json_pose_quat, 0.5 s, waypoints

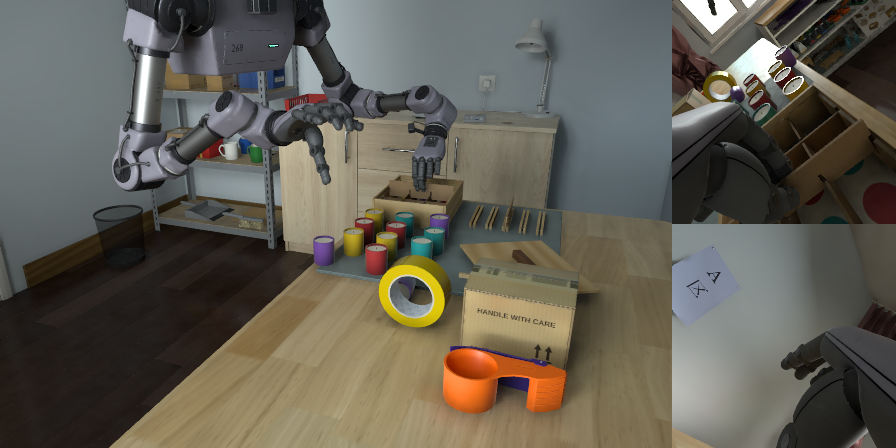R 475 -245 295, 80 -29 -53, 53 -7 84, 96, tips 15 -12 123, 26 105 124, 5 106 125, -16 106 122, -40 102 103. L 365 309 82, 3 -10 -99, -15 98 -10, 0, tips 15 -41 123, 21 -53 124, 5 -53 125, -12 -42 56, -28 -40 52. Base. Camera 979 -981 496, -54 77 -35, 82 57 -2
{"right": {"position": [0.475, -0.245, 0.295], "rotation": [0.412, 0.687, 0.541, 0.256], "gripper": 0.096, "thumb": [0.015, -0.012, 0.123], "index": [0.026, 0.105, 0.124], "middle": [0.005, 0.106, 0.125], "ring": [-0.016, 0.106, 0.122], "little": [-0.040, 0.102, 0.103]}, "left": {"position": [0.365, 0.309, 0.082], "rotation": [0.012, -0.077, 0.996, -0.051], "gripper": 0.000, "thumb": [0.015, -0.041, 0.123], "index": [0.021, -0.053, 0.124], "middle": [0.005, -0.053, 0.125], "ring": [-0.012, -0.042, 0.056], "little": [-0.028, -0.040, 0.052]}, "base": [0.000, 0.000, 0.000]}

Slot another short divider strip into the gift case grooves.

{"right": {"position": [0.475, -0.245, 0.296]}, "left": {"position": [0.364, 0.309, 0.076], "rotation": [0.020, -0.074, 0.996, -0.050], "thumb": [0.018, -0.063, 0.113], "index": [0.020, -0.043, 0.120], "middle": [0.005, -0.041, 0.119], "little": [-0.027, -0.040, 0.051]}}
